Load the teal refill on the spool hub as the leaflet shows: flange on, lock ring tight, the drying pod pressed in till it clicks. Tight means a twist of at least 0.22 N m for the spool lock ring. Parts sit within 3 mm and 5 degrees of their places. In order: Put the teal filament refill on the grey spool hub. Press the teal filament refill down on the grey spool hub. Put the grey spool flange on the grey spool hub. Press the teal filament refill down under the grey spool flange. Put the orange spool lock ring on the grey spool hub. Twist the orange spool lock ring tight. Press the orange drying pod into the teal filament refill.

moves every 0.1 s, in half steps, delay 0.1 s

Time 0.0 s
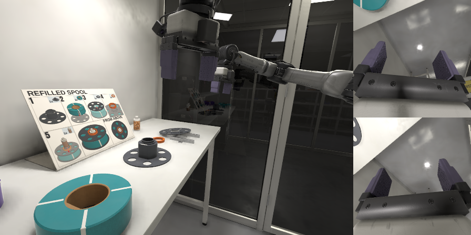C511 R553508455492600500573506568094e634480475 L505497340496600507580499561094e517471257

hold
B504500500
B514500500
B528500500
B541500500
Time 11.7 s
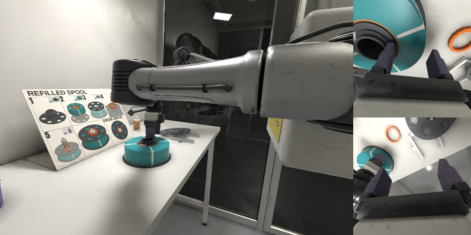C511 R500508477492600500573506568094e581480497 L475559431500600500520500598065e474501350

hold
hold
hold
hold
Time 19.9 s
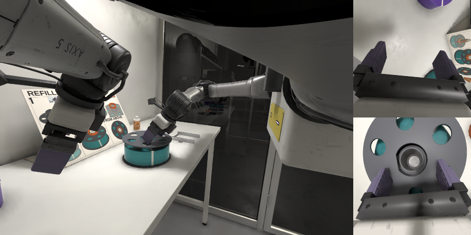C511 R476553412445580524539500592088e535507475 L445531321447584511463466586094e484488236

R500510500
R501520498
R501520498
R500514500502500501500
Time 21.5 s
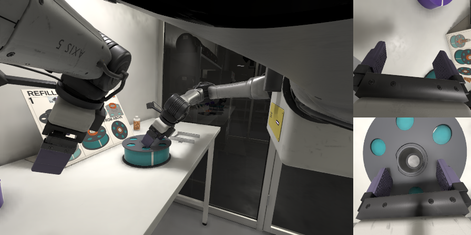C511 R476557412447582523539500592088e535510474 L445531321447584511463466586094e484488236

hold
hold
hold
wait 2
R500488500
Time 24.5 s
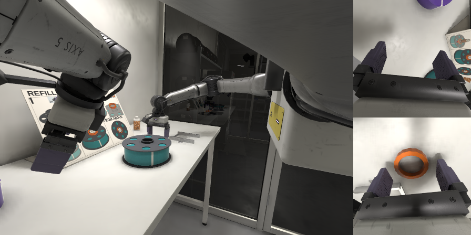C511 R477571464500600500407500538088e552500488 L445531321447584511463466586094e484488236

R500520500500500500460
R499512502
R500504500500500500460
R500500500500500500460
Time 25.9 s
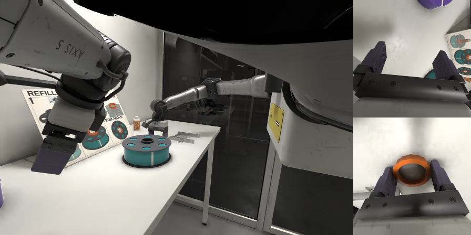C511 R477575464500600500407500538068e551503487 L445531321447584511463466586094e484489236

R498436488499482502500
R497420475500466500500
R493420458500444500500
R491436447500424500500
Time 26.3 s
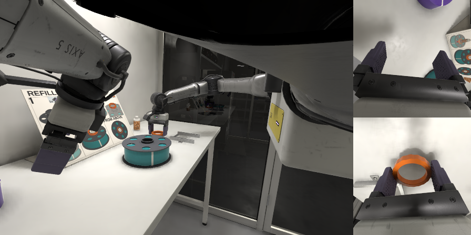C511 R477563461500600500403500526068e552497488 L445531321447584511463466586094e484489236

R493454439500416500500e475472483
R493468439500414500500
R492478441501414498500
R492484441499414497500
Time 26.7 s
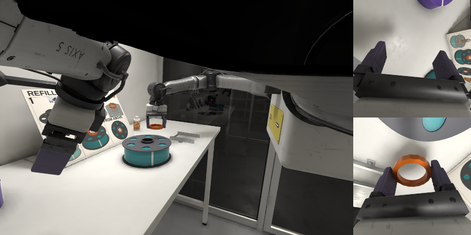C511 R475553449499600500405499468068e548492485 L445531321447584510463466586094e484489236

R493490439498414499500
R495496439500414500500
R495496439500414500500e469498476
R493498439500414500500e468494474
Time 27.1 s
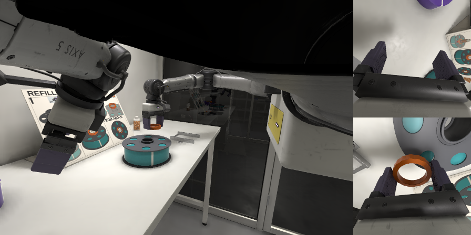C511 R474550436500600500443500418068e542492481 L445531321447584511463466586094e484489236

R490500440500416500500
R492504441500416500500
R492506441498416499500
R493514443498420499500
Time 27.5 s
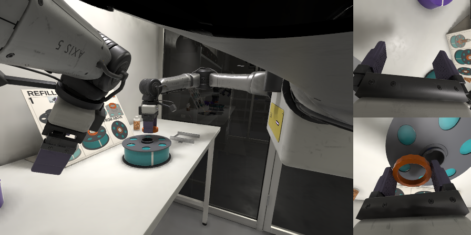C511 R472550424500600500501500400068e535491475 L445531321447584510463466586094e484488236

R496522457499438502500
R498526473499460502500
R498518488500482500500
hold
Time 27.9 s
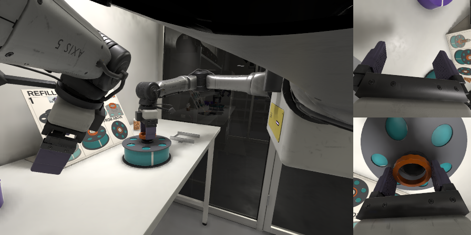C511 R472554414500600500546500411068e530495470 L445531321447584510463466586094e484488236

R500500500500500500500
hold
hold
R499506502
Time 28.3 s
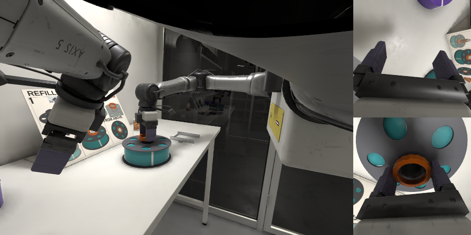C511 R471555414500600500548500412068e529495470 L445531321447584511463466586094e484488236

R501512503500504500500
R502510501500532500500
R500504500500564500500e497496497
R500502500500594500500
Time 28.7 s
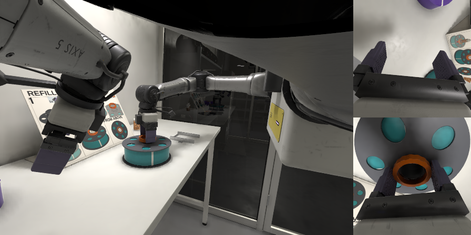C511 R472557414500600500540500408069e530496470 L445531321447584511463466586094e484488236

R500502500500612500500
R499502497500620500500
R499502497500622500500
R499502497500622500500e497494497
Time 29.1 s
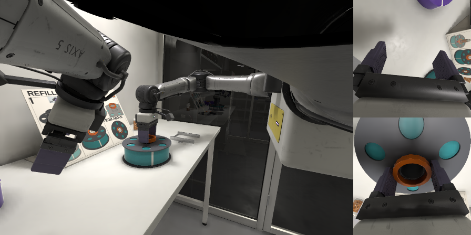C511 R472557414500600500465500406068e529495470 L445531321447584511463466586094e484489236

R499502497500622500500
R499502497500622500500
R498502499500622500500
R496502498500622500500
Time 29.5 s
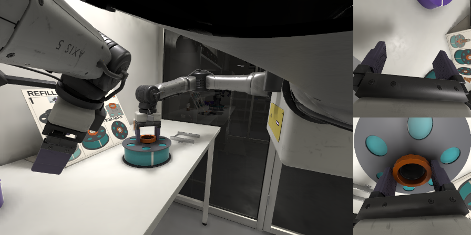C511 R471557414500600500405500468068e529495469 L445531321447584511463466586094e484488236

R496502498500622500500
R496502498500622500500e497498497
R498502499500622500500
R498502499500622500500
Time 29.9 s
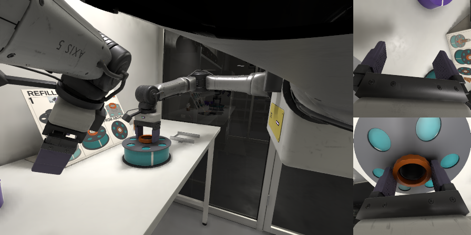C511 R471557414500600500416500554068e529495469 L445531321447584511463466586094e484488236

R497502501500622500500
R497502501500622500500e497494497
R497502501500622500500
R497502501500622500500
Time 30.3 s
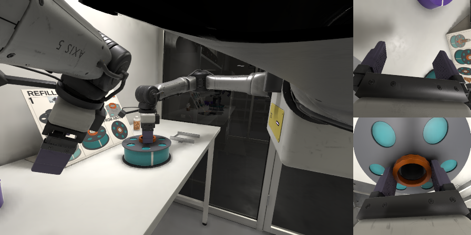C511 R471557414500600500488500599068e529494469 L445531321447584511463466586094e484488236

R499502502501622498500
R499502502501622498500
R499502502500622500500
R499502502500622500500e497494497
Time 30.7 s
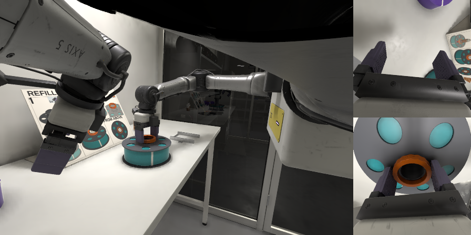C511 R471557414500600500569500572068e529494469 L445531321447584511463466586094e484488236

R499502502501620498500
R501502503501602498500
R501502503501580498500
R501502503501546498500
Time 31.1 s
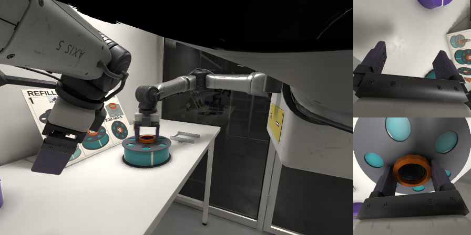C511 R471557414500600500600500497068e529493469 L445531321447584511463466586094e484489236

hold
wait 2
R499502502501500498510
hold
hold
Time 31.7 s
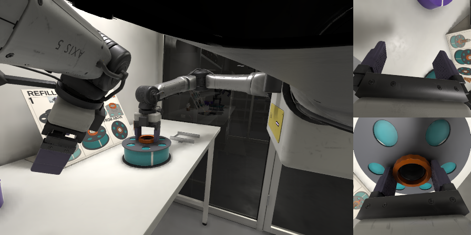C511 R471557414500600500597500477068e529493469 L445531321447584511463466586094e484489236

hold
hold
hold
R501500498500482500500
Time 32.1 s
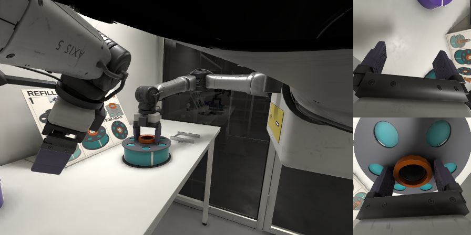C511 R471557414500600500597500476078e529494469 L445531321447584511463466586094e484489236

R500500500500452500500
R500500500500420500500
R500498500500396500500
R498498499500382500500
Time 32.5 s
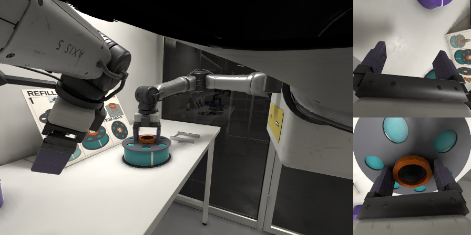C511 R471558414500600500600500508078e529494469 L445531321447584511463466586094e484489236

R498500499500378500500e500500500
R498502499500378500500
R500500500498378499500
R500500500498378499500
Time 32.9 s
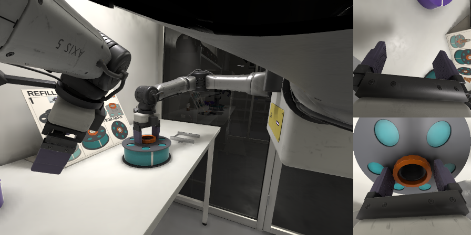C511 R471557414500600500558500581078e529494469 L445531321447584511463466586094e484488236

R500500500500378500500e500498500
R501500498500378500500
R499500497500378500500
R501502498500378500500
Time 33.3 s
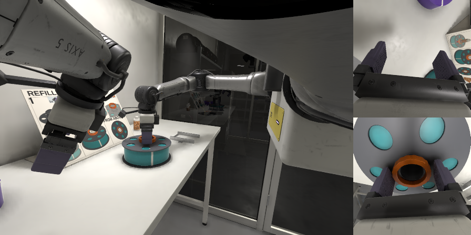C511 R471557414500600500473500596078e529495469 L445531321447584511463466586094e484488236

R501500498500378500500
R503500499498378499500e502496501 Le501500498
R502500501498378499500
R500498500500378500500
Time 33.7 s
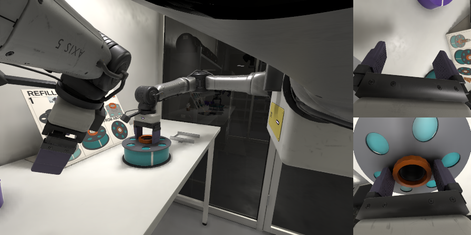C511 R471558414500600500408500540078e529495469 L445531321447584511463466586094e484488236

R500500500500378500500
R501500498500378500500
R502500501500378500500
R501500503500378500500
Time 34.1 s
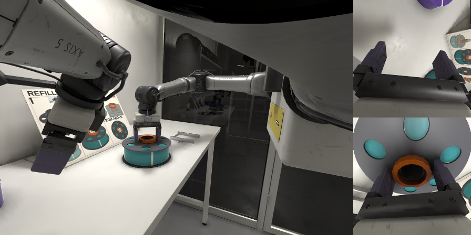C511 R471557414500600500411500454078e529496469 L445531321447584511463466586094e484488236

R501500503498378499500e500498500
R502500501498378499500
R499500502500378500500
R499500502500390500500
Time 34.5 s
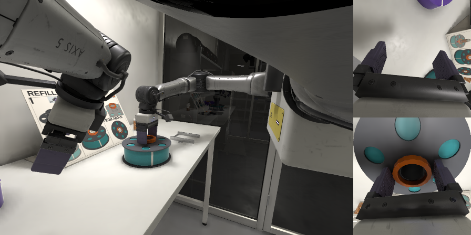C511 R472557414500600499480499402078e529496470 L445531321447584511463466586094e484488236

R500500500500408500500
R500500500500438500460
R500500500500470500460
R500500500500492500460
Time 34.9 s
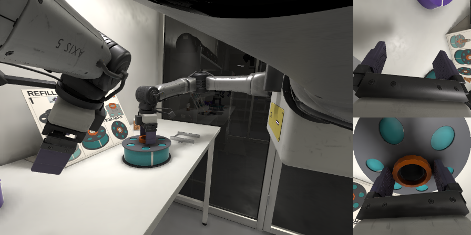C511 R471557414500600500545500411078e529496470 L445531321447584511463466586094e484488236

hold
hold
R500500500500502500460
R500500500500502500490
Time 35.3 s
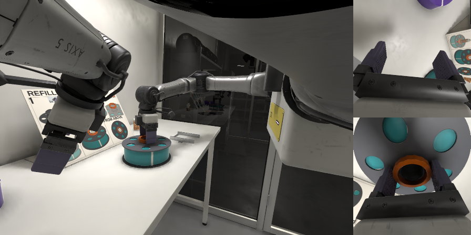C511 R471557414500600500548500412069e529496470 L445531321447584511463466586094e484488236

R500500500500500500490
R500500500500516500490
R500500500500548500500e497492497
R500500500500580500500
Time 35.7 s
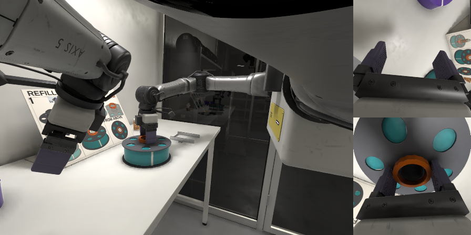C511 R471557414500600500544500410069e530496470 L445531321447584511463466586094e484488236

R500500500500604500500
R500500500502618501500
R500500500502622501500
R498500499500622500500
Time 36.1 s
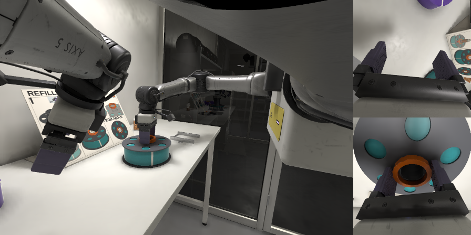C511 R471557414500600500476499403069e529496470 L445531321447584511463466586094e484488236

R498500499501622498500e497494497 Le501500498
R498500499501622498500
R498500499501622498500
R498500499501622498500
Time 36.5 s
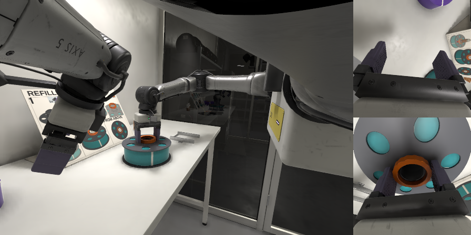C511 R471558414499600500409499458069e529495469 L445531321447584511463466586094e484488236

R498500499501622498500
R497500501501622498500e497496497
R499500502501622498500
R499500502501622498500
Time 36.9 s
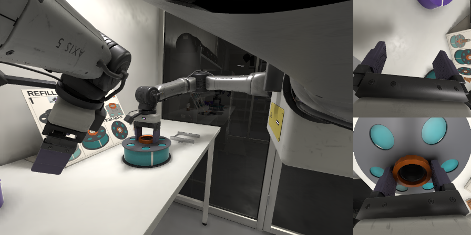C511 R471558414499600500410499544069e529495469 L445531321447584511463466586094e484488236

R499500502501622498500
R499500502500622500500e499496497 Le501500498
R499500502500622500500
R499500502500622500500
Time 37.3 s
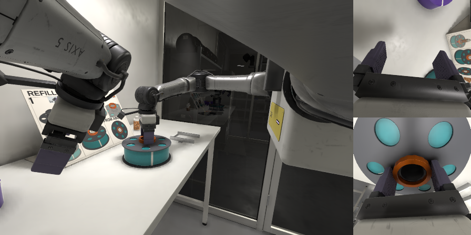C511 R471558414500600500477500597069e529495469 L445531321447584511463466586094e484488236

R499500502500622500500
R499500502500622500500e500496500
R501500503500622500500 Le500506500
R501500503500622500500
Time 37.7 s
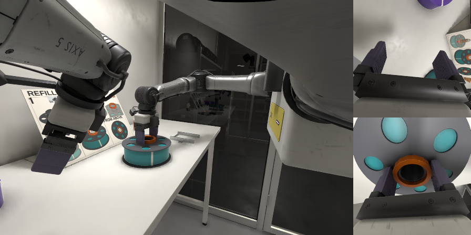C511 R471558414500600500561500579069e529495469 L445531321447584511463466586094e484487236

R502500501500622500500e500498500
R502500501500612500500
R502500501500592500500
R500500500500562500500
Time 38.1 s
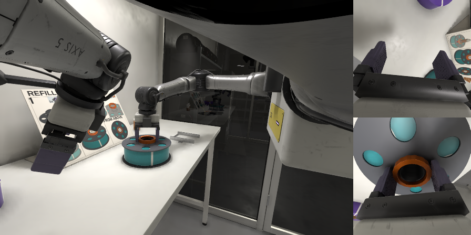C511 R471558414500600500600500505069e529494469 L445531321447584511463466586094e484488236

R500500500500530500500
hold
hold
R500500500500500500510
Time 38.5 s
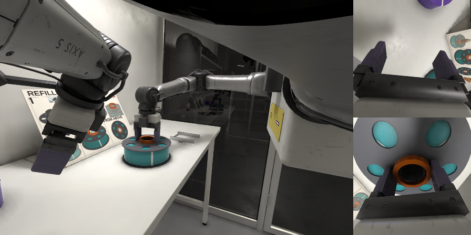C511 R471558414500600500597500476069e529495469 L445531321447584511463466586094e484488236

hold
hold
hold
hold
hold
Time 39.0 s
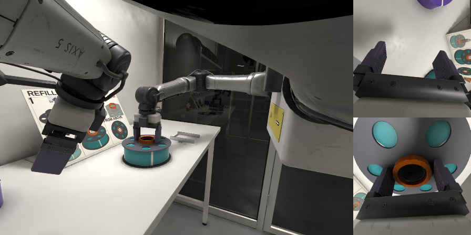C511 R471558414500600500597500476079e529495469 L445531321447584511463466586094e484488236

R500500500500494500500
R500500500500468500500
R500500500500436500500
R499500502500406500500e497494497
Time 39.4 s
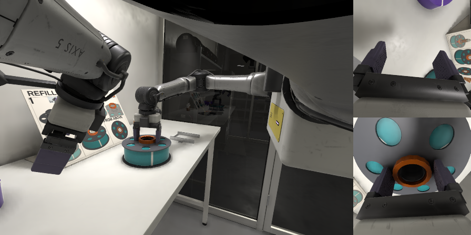C511 R471558414500600500600500492079e529495469 L445531321447584511463466586094e484488236

R497500501500388500500
R498498499500380500500
R499500497500378500500
R499500497500378500500
